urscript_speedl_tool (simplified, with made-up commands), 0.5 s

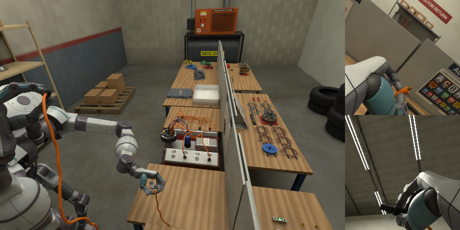R -359 200 452, 79 -25 56, -21 -97 -15, 12, tips 21 44 152, 35 76 155, 9 76 154. L -121 821 585, 32 34 -89, -94 0 -34, 0, tips 24 -48 132, 26 -76 135, 9 -56 79. Base. Camera 1148, -2 52 85, 100 4 0

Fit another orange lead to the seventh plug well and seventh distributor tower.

right: speedl(in_tool([0.000, 0.000, 0.000, 0.00, 0.00, 0.00]), a=5)
right: rq_move(255)
right: set_thumb([0.000, 0.000, 0.000])
right: set_index([0.000, 0.000, 0.000])
right: set_middle([0.000, 0.000, 0.000])
left: speedl(in_tool([0.038, 0.045, -0.038, 0.00, 0.00, 0.00]), a=5)
left: rq_move(254)
left: set_thumb([0.000, 0.000, 0.000])
left: set_index([0.000, 0.000, 0.000])
left: set_middle([0.000, 0.000, 0.000])
set_base([0.000, 0.000, 0.000])
